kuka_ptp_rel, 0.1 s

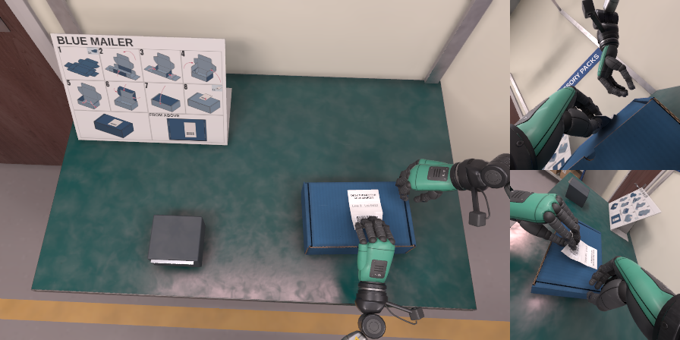R joints 77 33 -60 69 89 -71 -39, 623 -120 898, -1 -1 -100, 39 92 -1, 11, tips 15 34 124, 21 60 125, 4 60 125, -12 60 122, -27 62 109. L joints 25 18 -53 105 -68 -46 77, 563 -21 891, 88 -6 -47, -46 19 -87, 0, tips 15 -41 124, 21 -53 125, 4 -52 125, -13 -49 121, -28 -50 109. Torso joints 218. Base. Camera 297 270 1848, 40 -2 -91, -6 -100 0

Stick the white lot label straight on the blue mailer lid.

R: PTP_REL {A1 0.50, A2 -2.52, A3 -0.44, A4 -1.79, A5 -0.93, A6 0.52, A7 0.69}
L: PTP_REL {A1 0.00, A2 -0.04, A3 -0.03, A4 0.01, A5 -0.01, A6 -0.03, A7 -0.05}
